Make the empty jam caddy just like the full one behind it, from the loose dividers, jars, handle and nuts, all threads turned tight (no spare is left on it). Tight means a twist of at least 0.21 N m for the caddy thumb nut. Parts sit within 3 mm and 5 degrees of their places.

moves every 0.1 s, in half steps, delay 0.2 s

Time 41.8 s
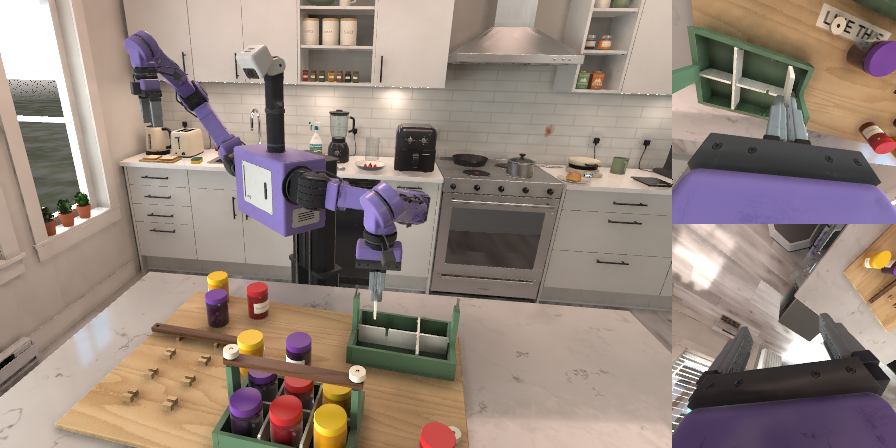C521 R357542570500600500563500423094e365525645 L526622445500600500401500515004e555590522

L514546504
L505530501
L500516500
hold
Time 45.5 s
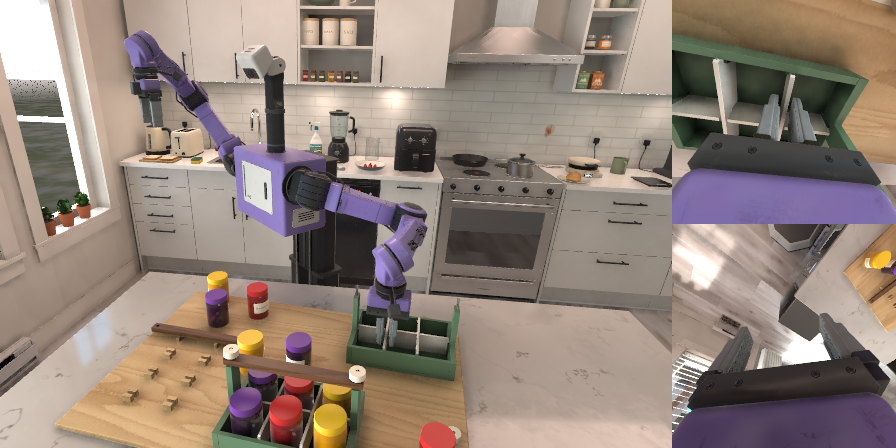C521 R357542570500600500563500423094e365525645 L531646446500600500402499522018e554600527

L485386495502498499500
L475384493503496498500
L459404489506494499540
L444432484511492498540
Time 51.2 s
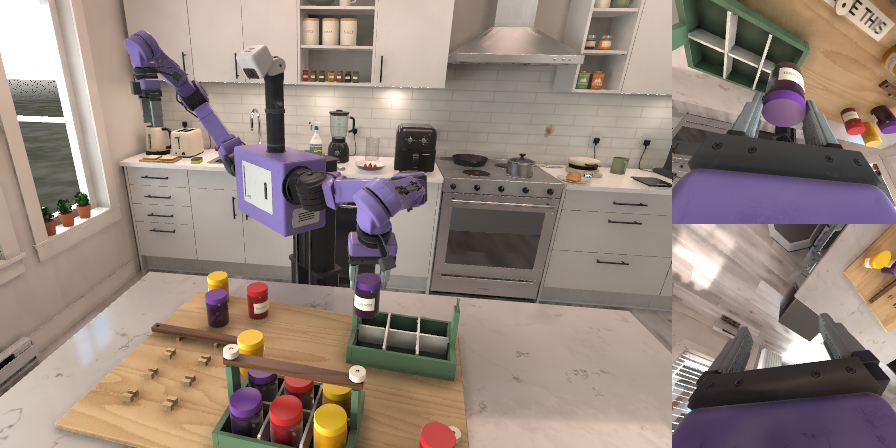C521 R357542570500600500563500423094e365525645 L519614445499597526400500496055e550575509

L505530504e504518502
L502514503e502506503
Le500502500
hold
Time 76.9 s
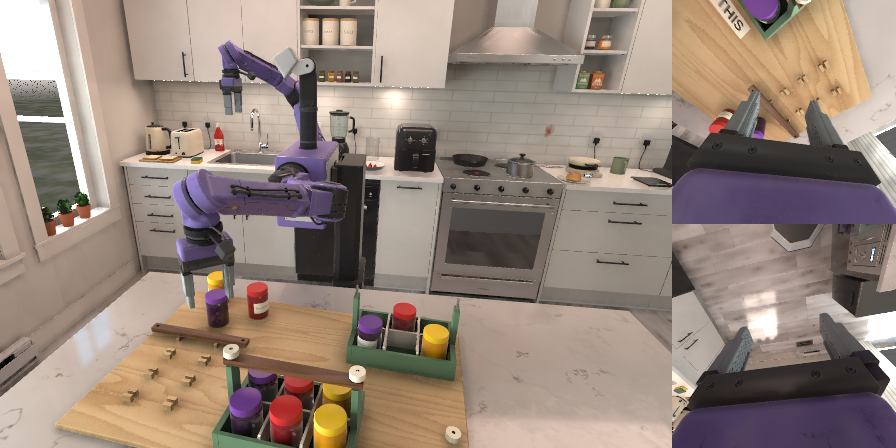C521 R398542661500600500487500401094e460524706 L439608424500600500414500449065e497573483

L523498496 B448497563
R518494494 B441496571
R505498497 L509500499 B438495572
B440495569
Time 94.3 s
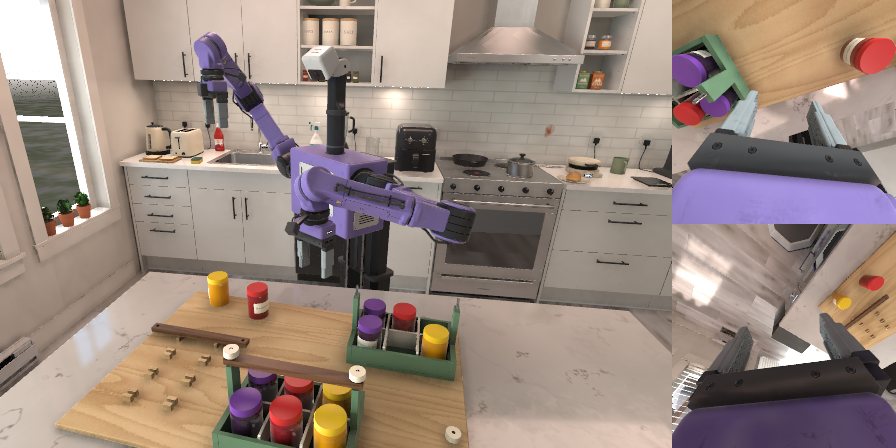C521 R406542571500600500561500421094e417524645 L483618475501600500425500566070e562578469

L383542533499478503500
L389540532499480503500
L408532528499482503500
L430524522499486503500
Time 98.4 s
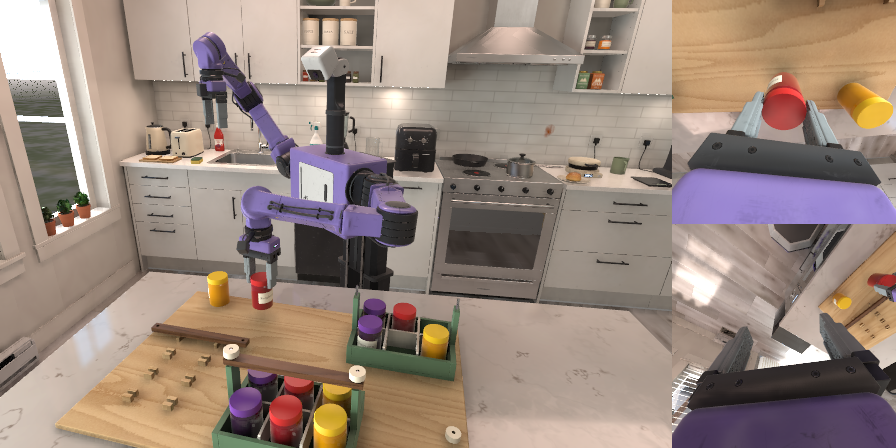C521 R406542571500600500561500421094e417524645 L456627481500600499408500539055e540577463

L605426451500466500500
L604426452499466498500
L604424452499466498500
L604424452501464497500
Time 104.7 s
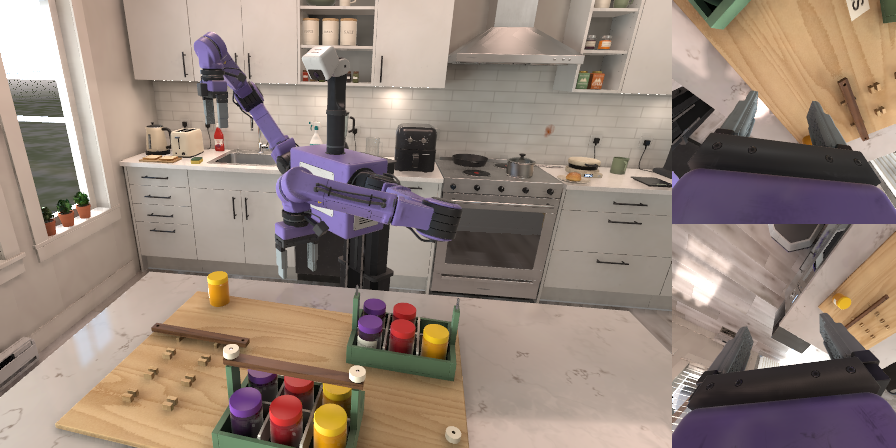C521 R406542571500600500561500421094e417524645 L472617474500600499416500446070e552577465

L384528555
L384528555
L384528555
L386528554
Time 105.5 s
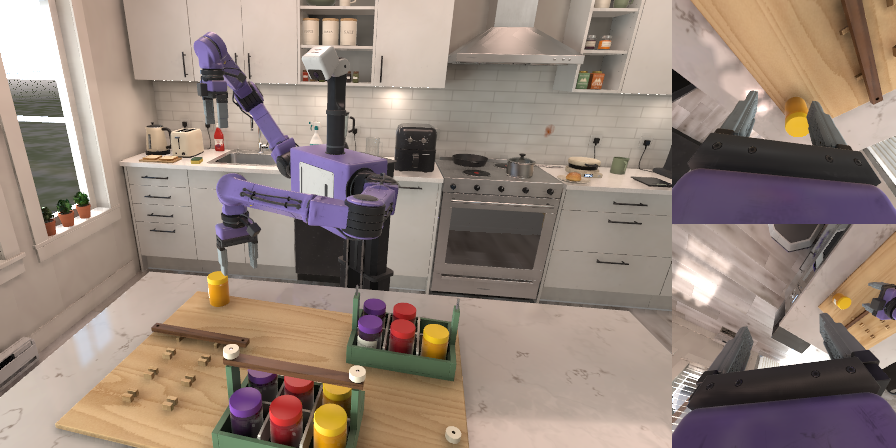C521 R406542571500600500561500421094e417524645 L432627493501600500416501446070e508577467

L455512519501500502500
L472508512
L484504505
hold
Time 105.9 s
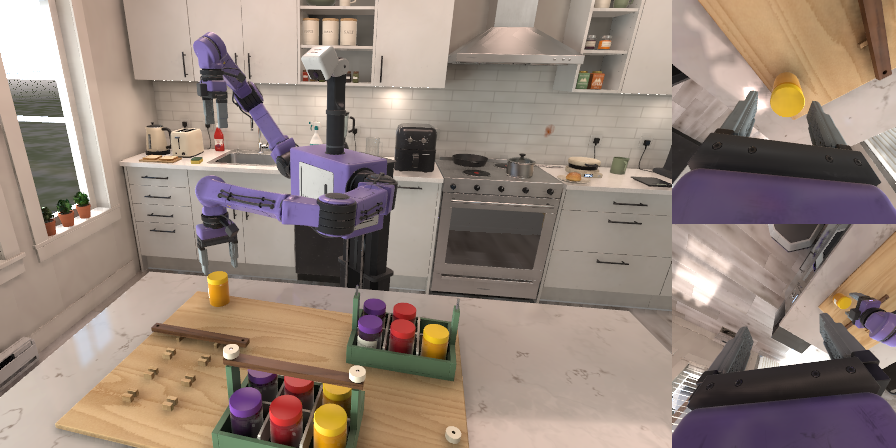C521 R406542571500600500561500421094e417524645 L420629499501600500416501446070e498578471

hold
hold
hold
hold
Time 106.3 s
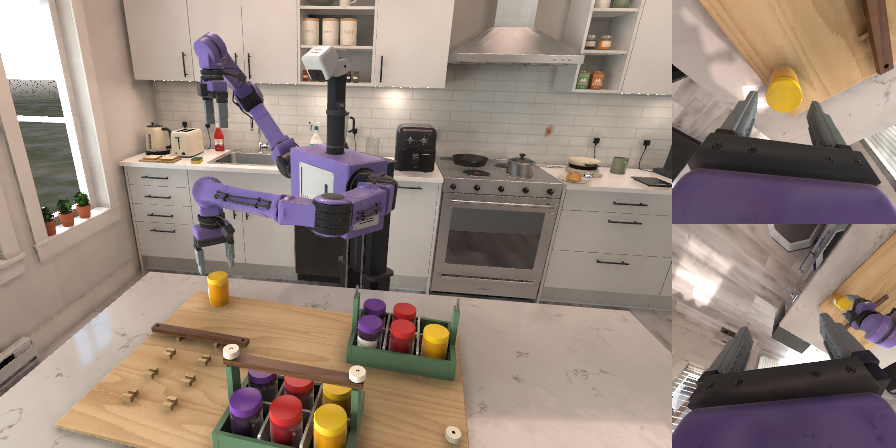C521 R406542571500600500561500421094e417524645 L418630499500600500416500446070e498578472

hold
L500516500
L502532499
L502544499
L502544499
L500538500
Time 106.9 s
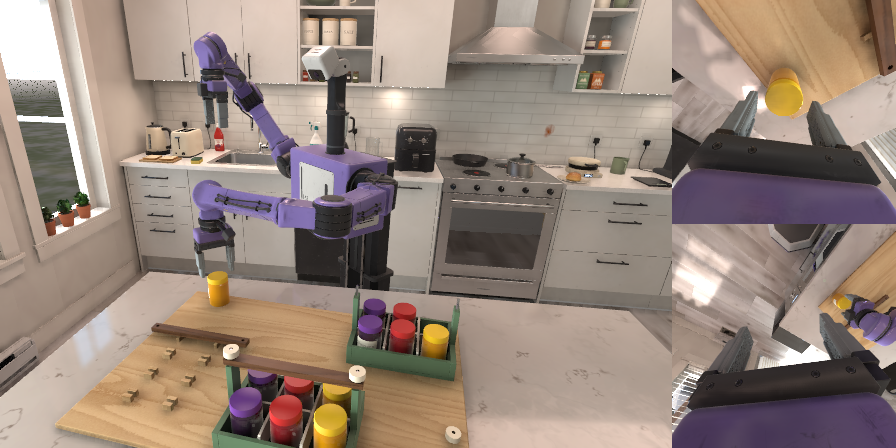C521 R406542571500600500561500421094e417524645 L419634499500600500415500447070e498580471

L500528500
L500516500
hold
hold
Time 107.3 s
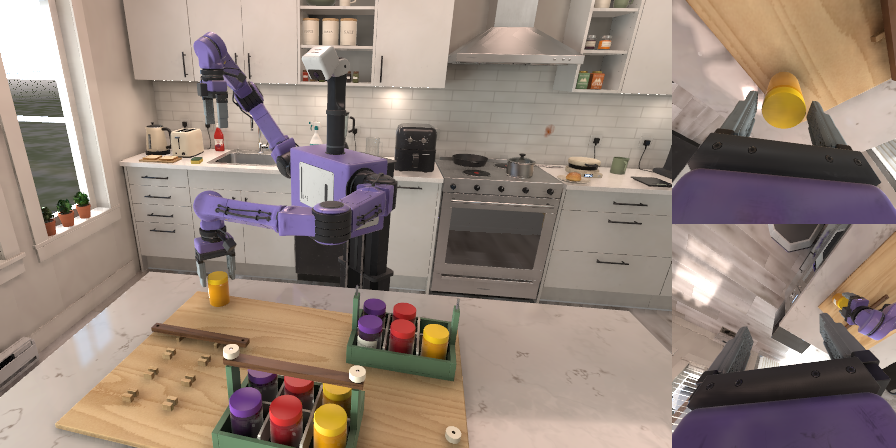C521 R406542571500600500561500421094e417524645 L418640499500600500416500446070e498583471

hold
L500500500500500500460
L500500500500500500460
L500500500500500500460
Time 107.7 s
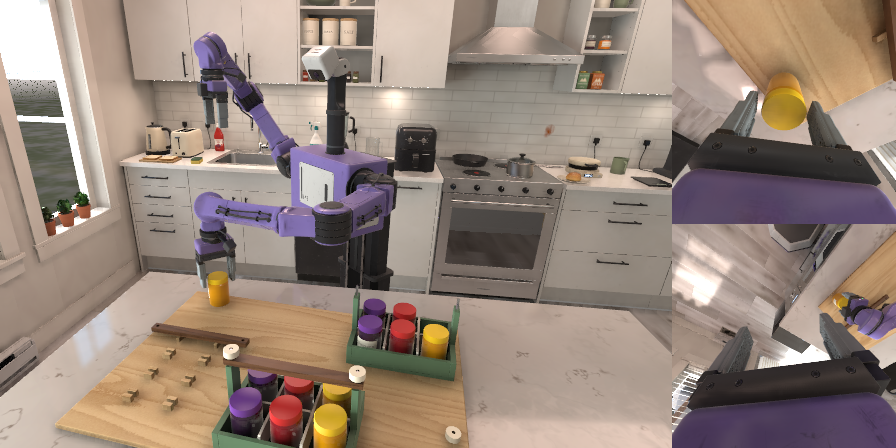C521 R406542571500600500561500421094e417524645 L419640499500600500416500446055e498583471

L500500500500500500490
L500500500500500500490
L500500500500500500490
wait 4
L504474500e503494498
L514450496
L541434488
L571438480
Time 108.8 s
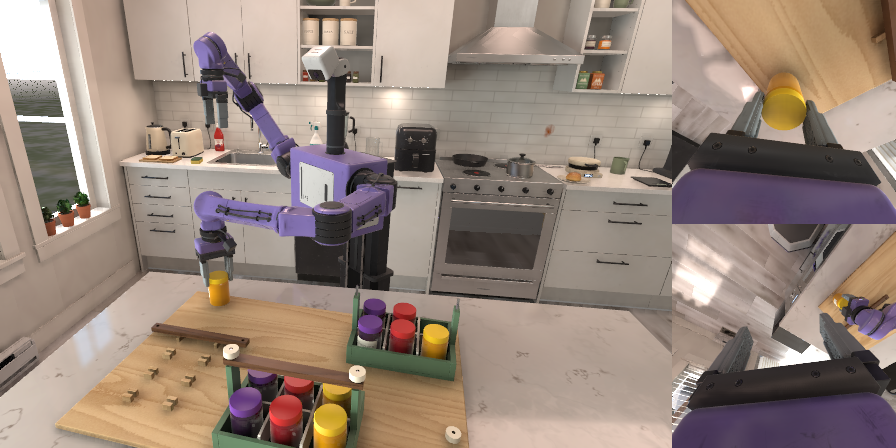C521 R406542571500600500561500421094e417524645 L419637499500600500416500446055e499582471

L597446472
L612452465
L618456464
L620456463
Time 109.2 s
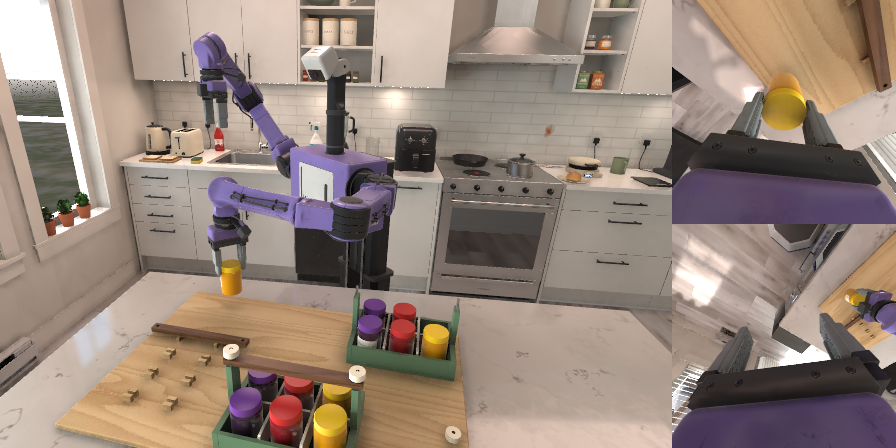C521 R406542571500600500561500421094e417524645 L434627494499600500416499446055e513577465

L621456465
L621456465
L621458465
L620456463
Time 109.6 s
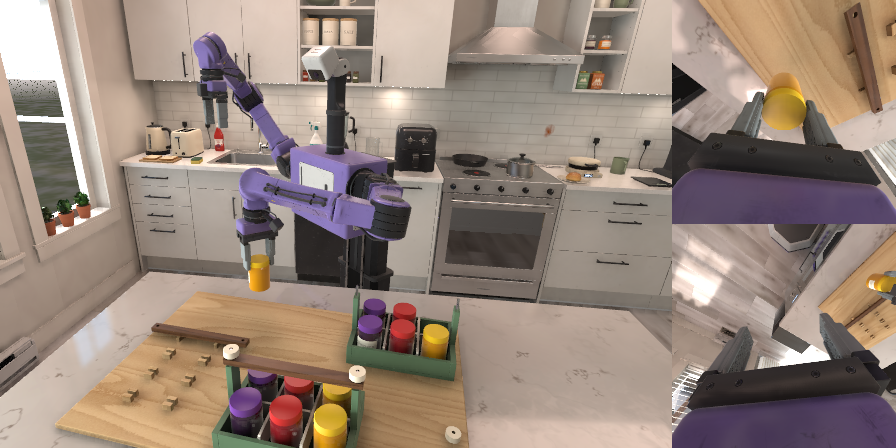C521 R406542571500600500561500421094e417524645 L455619488499600500416499446055e535575463

L620456463
L618456464
L619458466
L619458466
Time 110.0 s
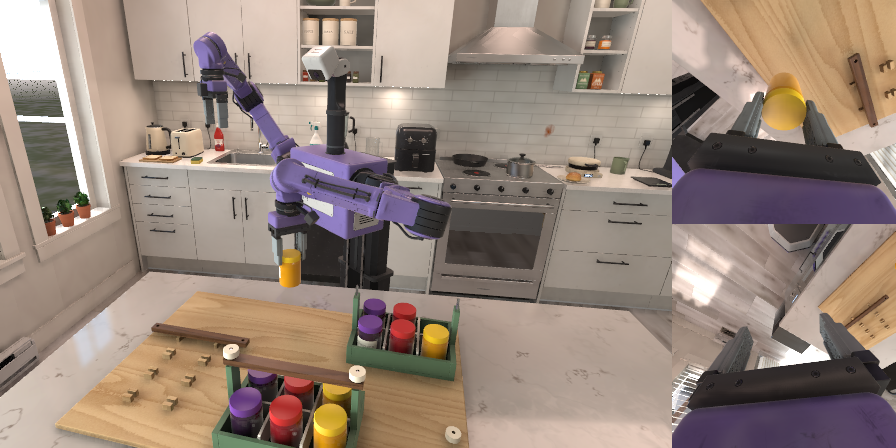C521 R406542571500600500561500421094e417524645 L477612481499600500416499446055e557576467

L620458463
L620458463
L620464463
Re500500500 L621470465e583522572
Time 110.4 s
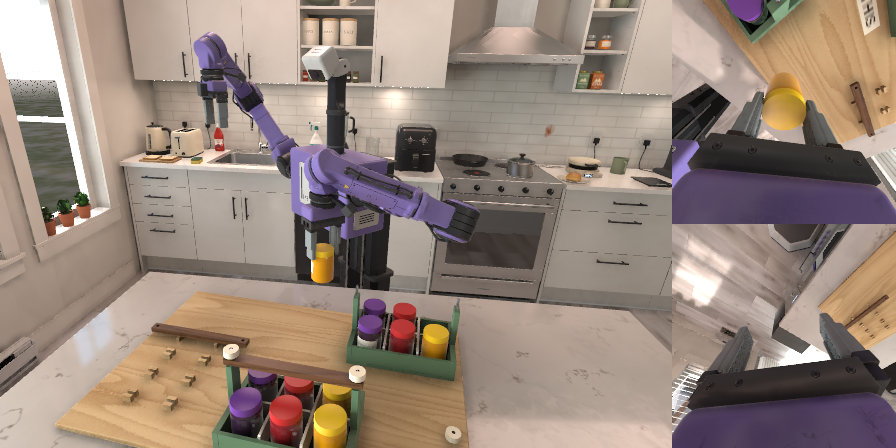C521 R406542571500600500561500421094e417524645 L498605475499600500415500447055e576582476

L622484464e588502588
L626496462e590486603
L626508462e581482612
L624518463e569488611
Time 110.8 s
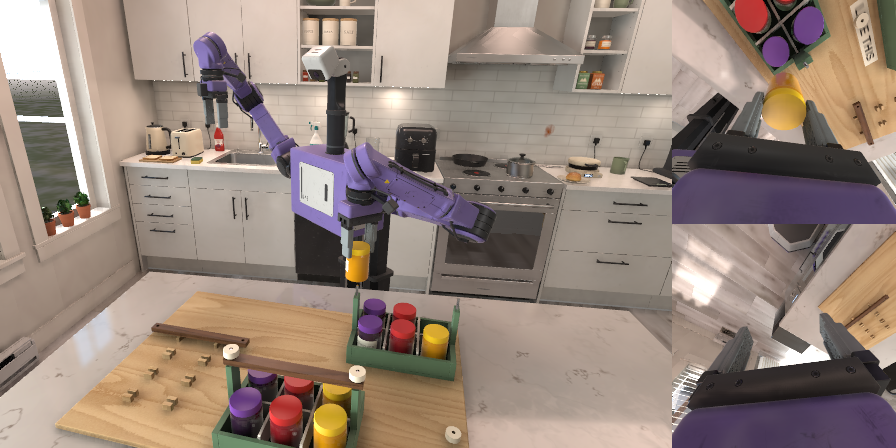C521 R406542571500600500561500421094e417524645 L520601468499600501416500446055e591585491

L624526463e556494609
L621530462
L621530462
L615532463
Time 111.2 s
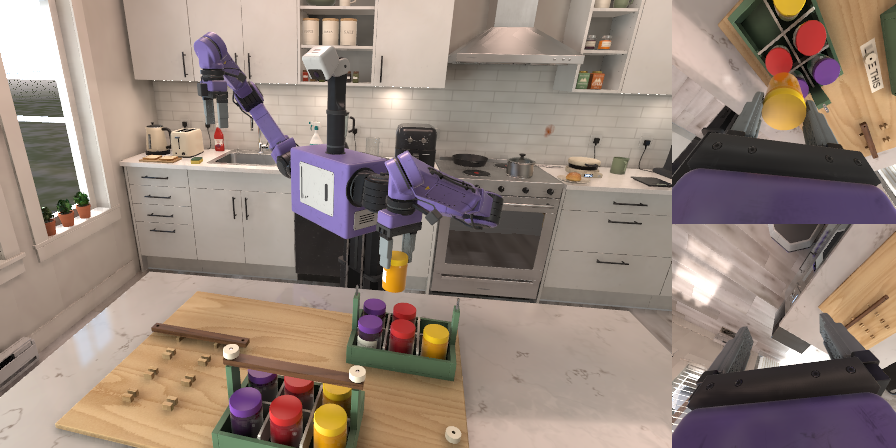C521 R406542571500600500561500421094e417524645 L541606461499600500415500447055e601584510

L597546472
L571562480
L541566488
L518560494
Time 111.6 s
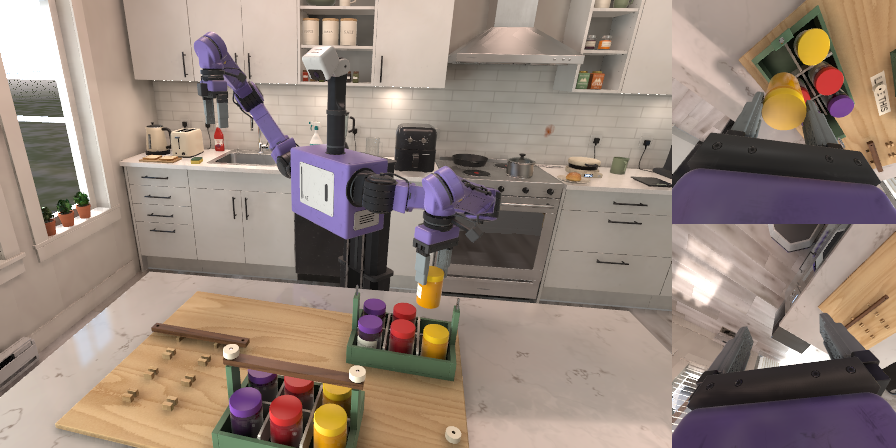C521 R406542571500600500561500421094e417524645 L559614456500600500416500446055e604586522

L503544498
L500530500
L500516500
hold
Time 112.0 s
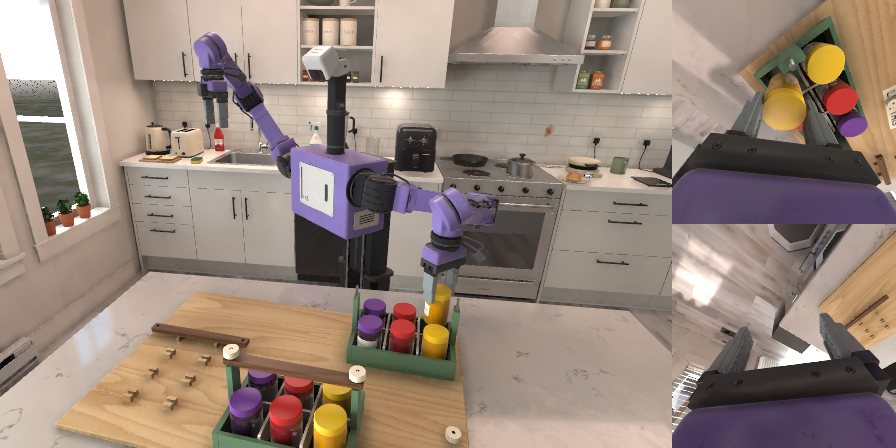C521 R406542571500600500561500421094e417524645 L561623455500600500416500446055e604590524

hold
hold
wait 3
L499516503
L499538503
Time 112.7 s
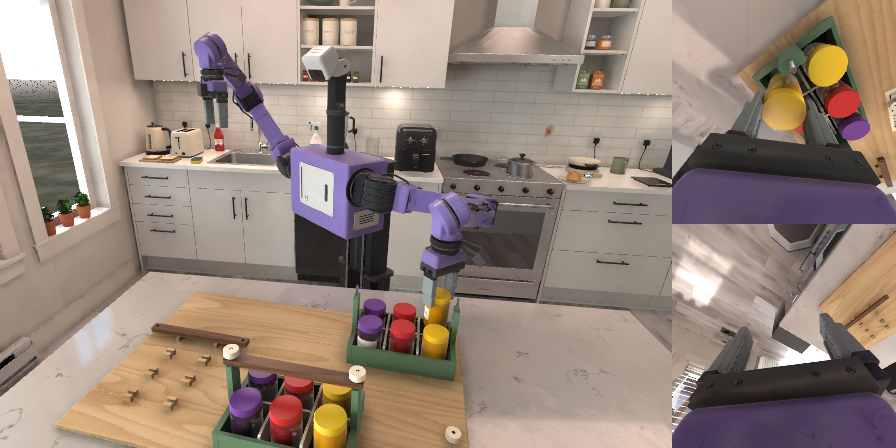C521 R406542571500600500561500421094e417524645 L561624455500600500416500446055e604591524

L498556501
L500560500
L500550500
L501534502
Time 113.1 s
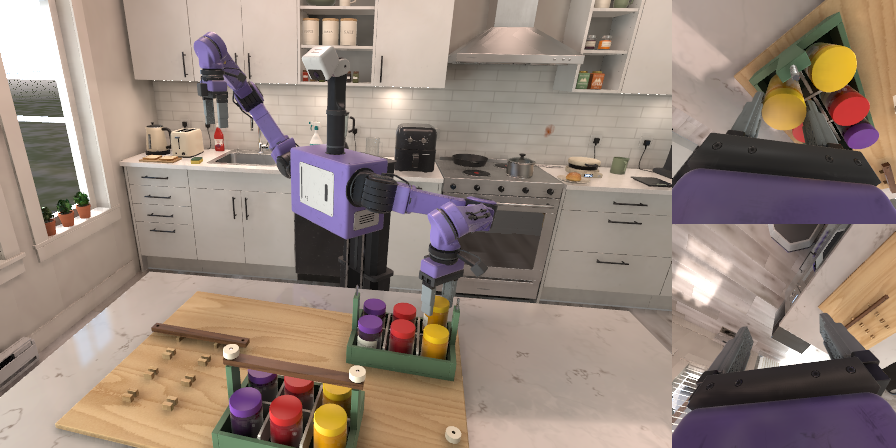C521 R406542571500600500561500421094e417524645 L561633455500600500416500447055e604594526

L499516503
L498506501500500500510
hold
hold
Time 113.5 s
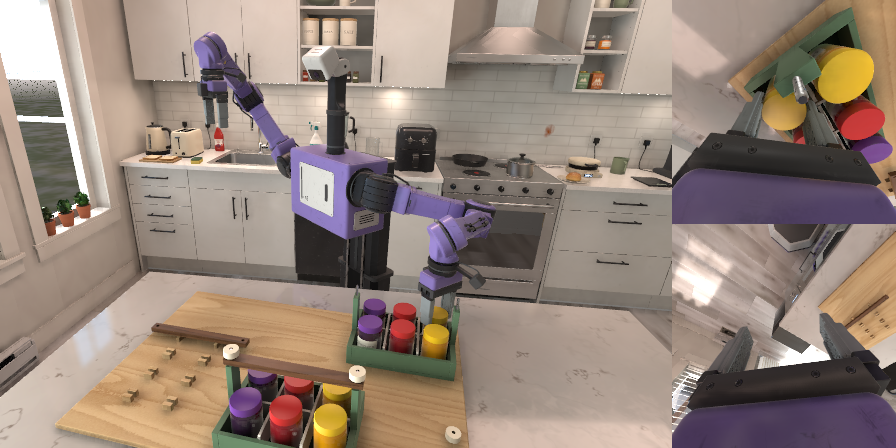C521 R406542571500600500561500421094e417524645 L561638455500600500416500446056e604597526

hold
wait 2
L500476500
L496450500
L475428501500496500500
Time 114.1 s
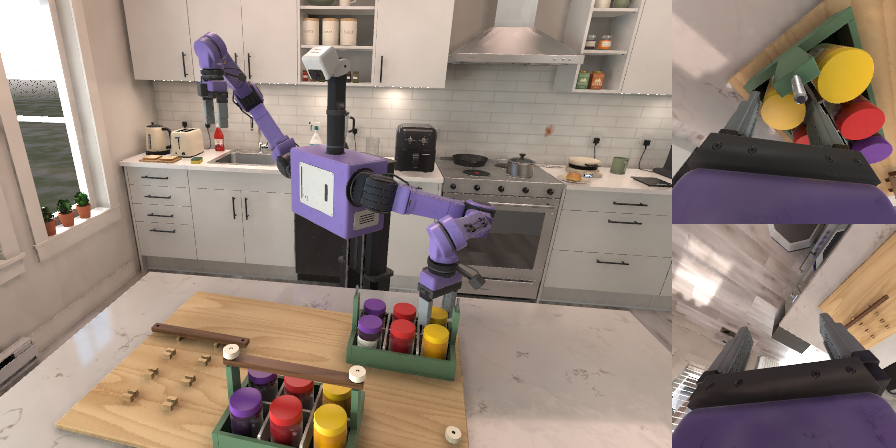C521 R406542571500600500561500421094e417524645 L561638455500600500416500446065e604596526

L450424501500492500500
L418430501500488500500
L394438501500484500473
L378444501500482500500
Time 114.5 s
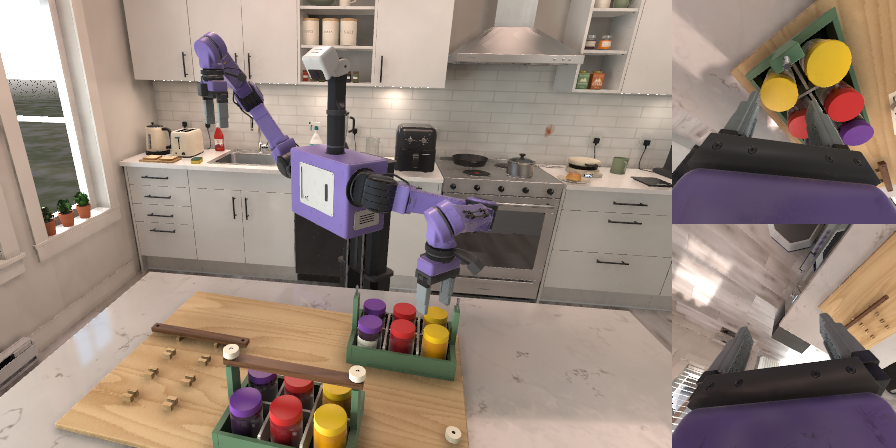C521 R406542571500600500561500421094e417524645 L556626455500600500417500444065e603592519

L375446500500480500500
L373450500500480500500
L371458501500480500500
L368472500501480502500
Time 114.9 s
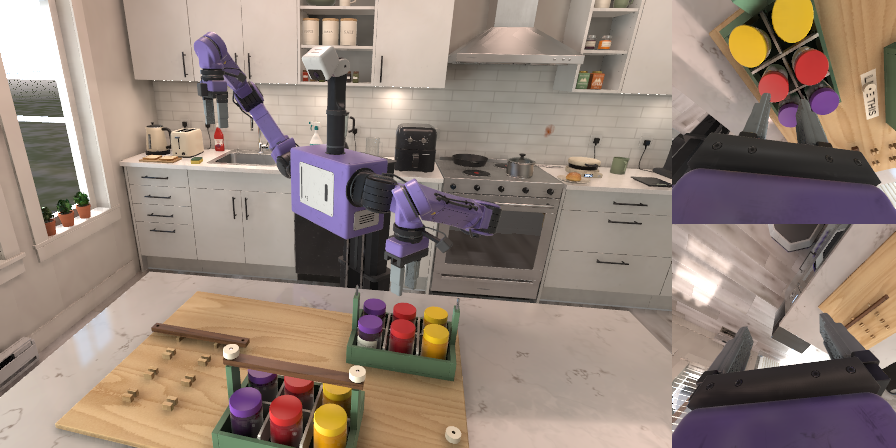C521 R406542571500600500561500421094e417524645 L535615455501600500424500435038e596589500

L365484502501480502500
L365498502501480502500
L365510502498478501500
L367520501498478501500
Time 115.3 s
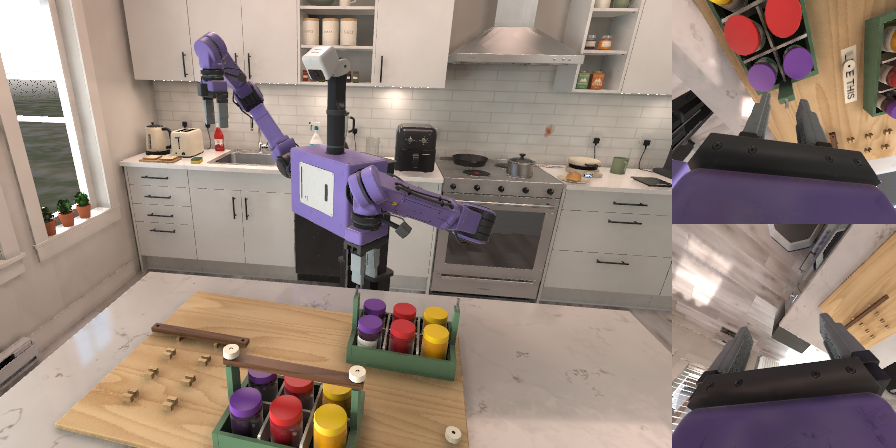C521 R406542571500600500561500421094e417524645 L511610455501600500433501426038e582585481

L366526499499478503500
L366528499499480503500
L366530499499480503500e392478454
L367530501499480503500
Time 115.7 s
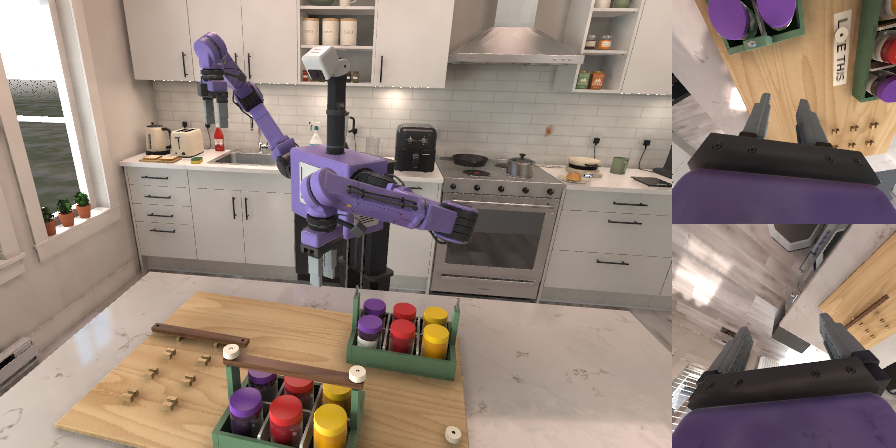C521 R406542571500600500561500421094e417524645 L487614455501600500443501418038e564578470

L367532501499478503500
L367530501499478503500
L366530499499480503500
L366530499499480503500
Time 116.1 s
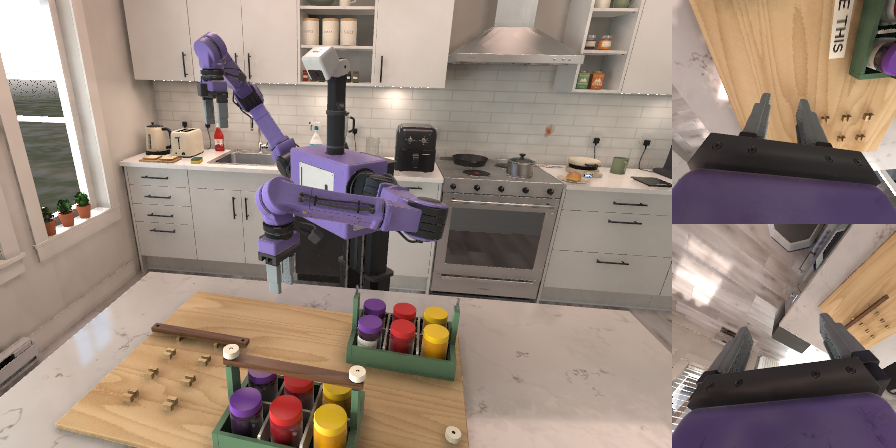C521 R406542571500600500561500421094e417524645 L463619456501600500455501411038e543576463

L367530498499480503500
L370530499499480503500
L374530499498480504500
L393526499498482504500
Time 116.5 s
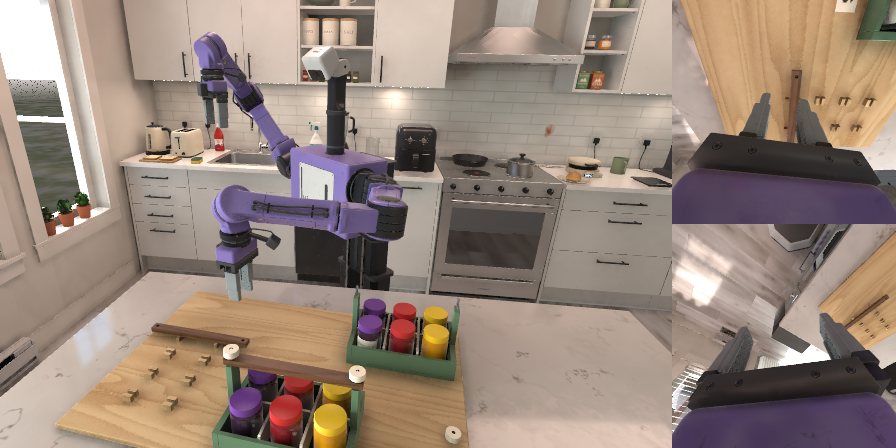C521 R406542571500600500561500421094e417524645 L440624456501600501466501406038e519576464

L418520499498486504500
L445512497499492503500
L466508497499496503500
L484506496498498501500
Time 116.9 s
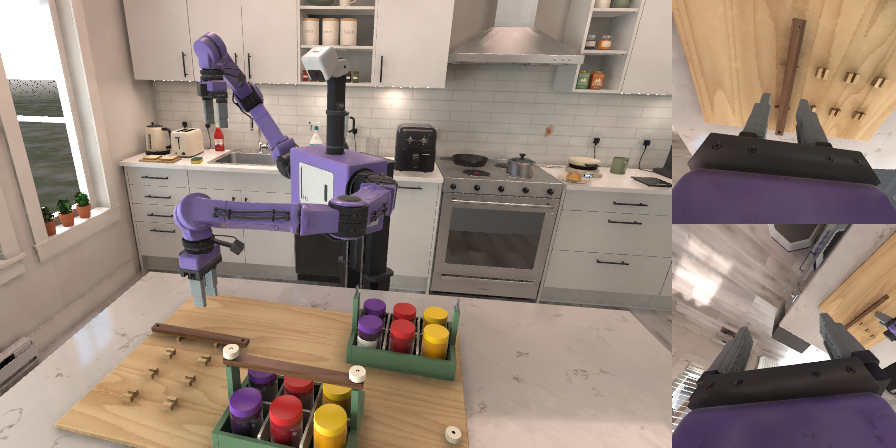C521 R406542571500600500561500421094e417524645 L421628456501600500476500403038e503578469

hold
hold
hold
hold
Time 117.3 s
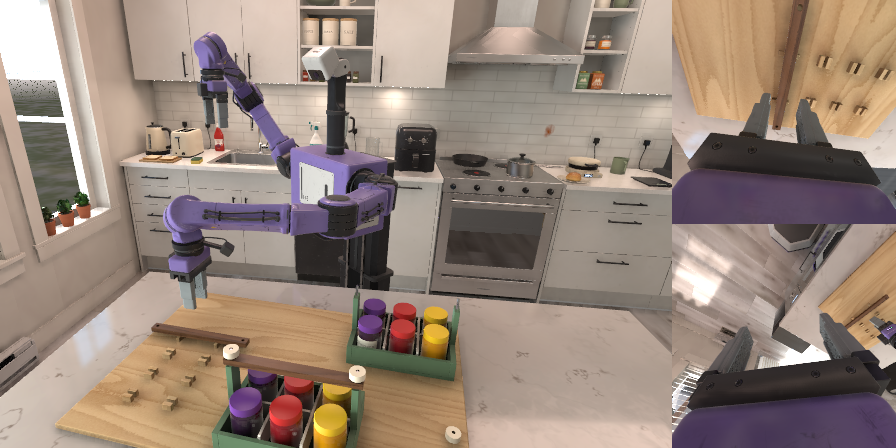C521 R406542571500600500561500421094e417524645 L418629456500600500477500403038e501578470

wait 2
L499522498
L499546498
L499574498
L501586497
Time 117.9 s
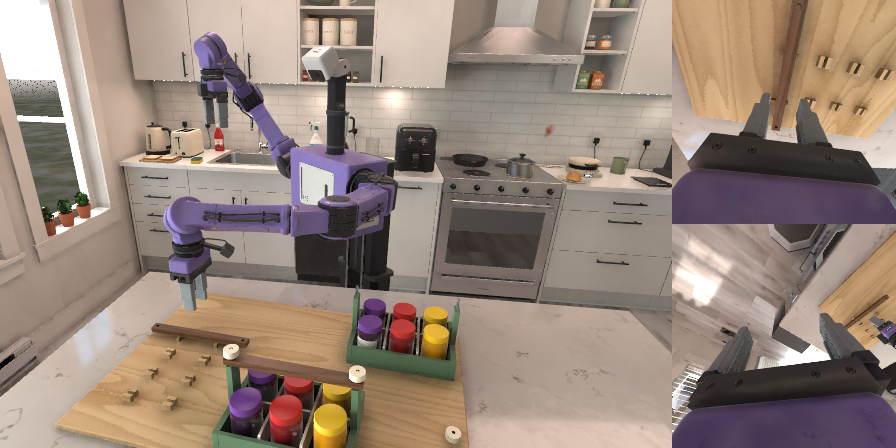C521 R406542571500600500561500421094e417524645 L418632455500600500477500403038e501580470

L501586497
L499578498501498502500
L500558500
L500540500
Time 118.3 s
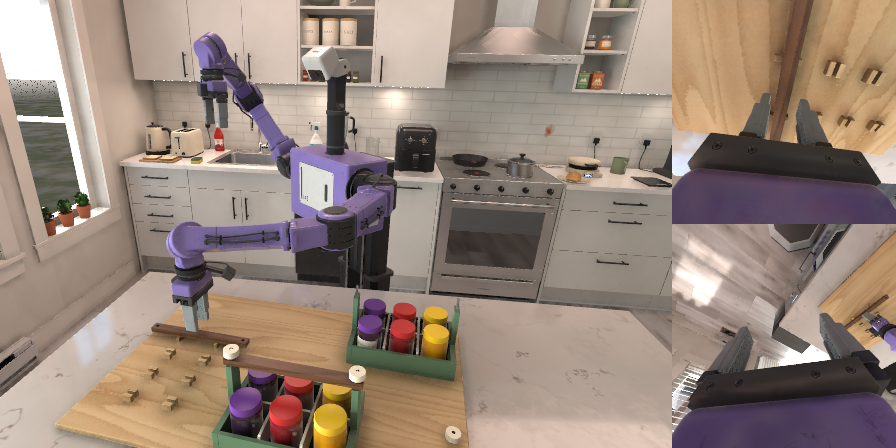C521 R406542571500600500561500421094e417524645 L418647455500600500478500403038e500587470

L500520500
L500510500
hold
hold
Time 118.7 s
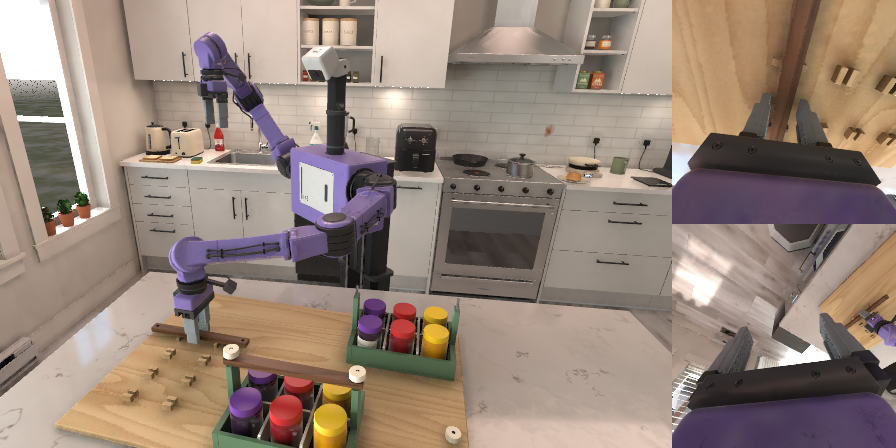C521 R406542571500600500561500421094e417524645 L418653455500600500478500402038e500590470

L500498500500500500462
hold
hold
L501500502
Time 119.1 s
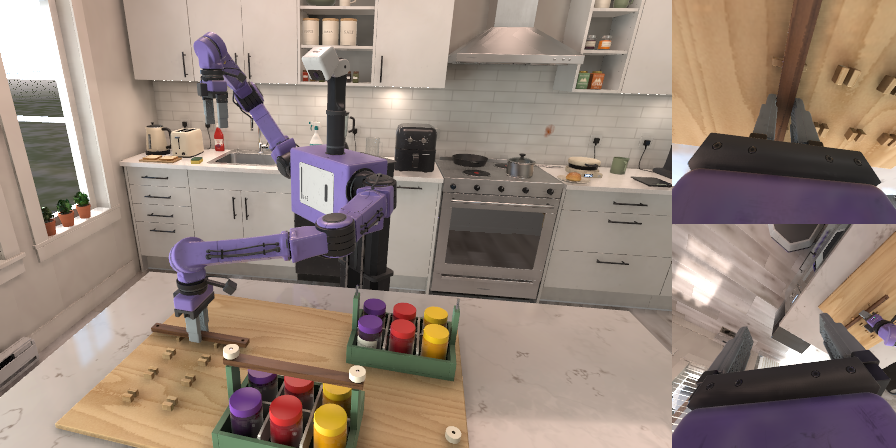C521 R406542571500600500561500421094e417524645 L418653455500600500478500402021e500590470

hold
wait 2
L504474500
L513450499
L540432498
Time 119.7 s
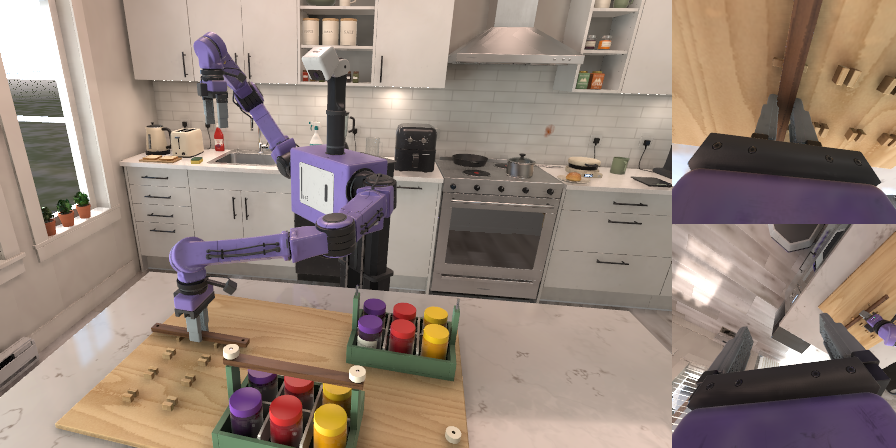C521 R406542571500600500561500421094e417524645 L418652455500600500478500402021e501589470

L568434498
L595438496e596476465
L608442495e607484470
L617444495e610482478
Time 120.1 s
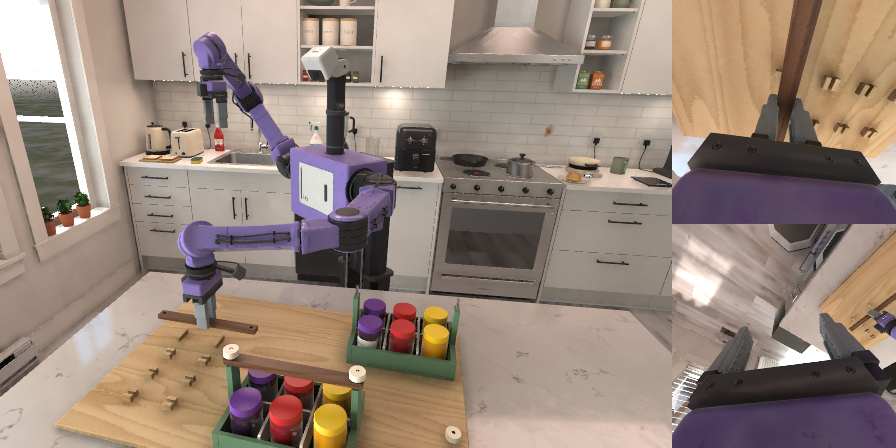C521 R406542571500600500561500421094e417524645 L428641455499600500478499402021e512584465

L617446495
L618446496
L618446496
L618446496
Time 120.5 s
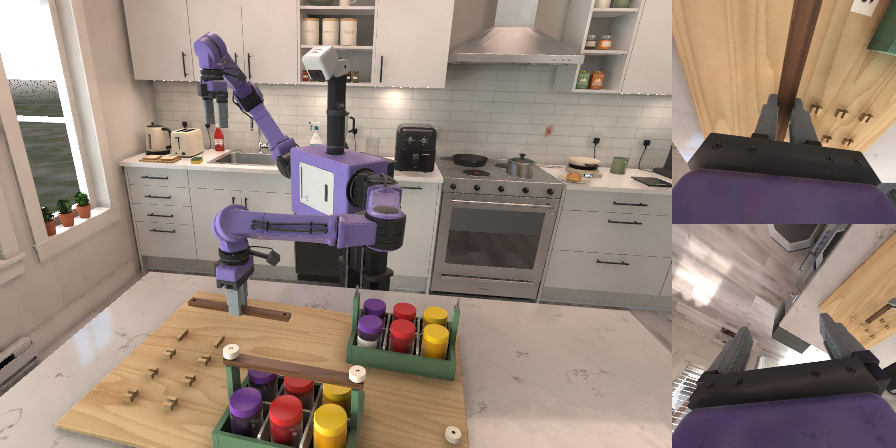C521 R406542571500600500561500421094e417524645 L449631454499600500478499402021e533581462

L618448496
L618448496
L618448496
L618448496
